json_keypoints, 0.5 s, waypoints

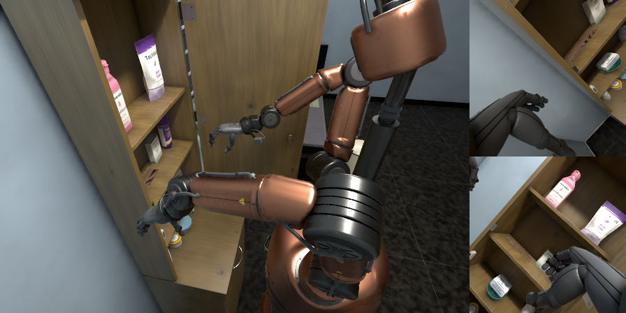R 418 -193 564, 46 22 -86, 87 8 49, 42, tips 13 6 104, 17 60 105, 4 60 105, -10 60 102. L 467 171 551, 0 0 -100, -100 0 0, 81, tips 13 10 103, 18 -89 104, 3 -89 105, -11 -90 102. Camera 182 516 1120, 19 -75 -63, -98 -22 -3
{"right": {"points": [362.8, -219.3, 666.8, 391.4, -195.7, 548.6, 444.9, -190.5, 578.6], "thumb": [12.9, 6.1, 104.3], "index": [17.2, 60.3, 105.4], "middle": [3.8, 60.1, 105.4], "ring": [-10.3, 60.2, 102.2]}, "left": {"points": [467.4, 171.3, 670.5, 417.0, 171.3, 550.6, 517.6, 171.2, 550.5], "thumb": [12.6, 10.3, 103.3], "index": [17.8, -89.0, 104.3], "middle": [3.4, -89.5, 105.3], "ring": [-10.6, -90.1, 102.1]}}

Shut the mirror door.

{"right": {"points": [275.9, -256.2, 746.5, 318.1, -228.9, 636.2, 347.8, -224.4, 654.2], "thumb": [12.8, 23.0, 103.9], "index": [17.2, 51.2, 105.0], "middle": [3.8, 52.9, 105.4], "ring": [-10.3, 53.2, 102.2]}, "left": {"points": [467.2, 171.4, 670.5, 416.9, 171.4, 550.5, 517.5, 171.4, 550.5]}}
